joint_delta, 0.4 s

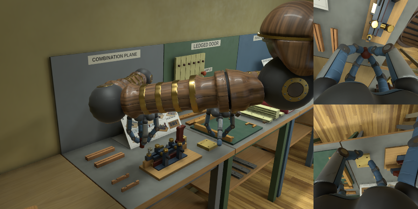R joints 46 73 -98 110 71 -88 21, 618 -164 114, 0 0 -100, 72 69 0, 30, tips 0 -25 179, 147 0 157, 0 25 179, -146 0 157. L joints 47 79 -95 98 78 -87 119, 705 239 161, 1 0 -100, -39 -92 -1, 25, tips 0 23 178, 22 0 177, 0 -22 178, -23 0 178. Torso joints 395. Base. Camera -248 854 728, 76 -55 -33, -58 -81 1

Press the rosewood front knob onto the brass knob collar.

R500501501502500499501499t500500500i501500499m500500500r500500500 L469490494493494504526485t500472482i461500473m500540472r539500472 B500500500
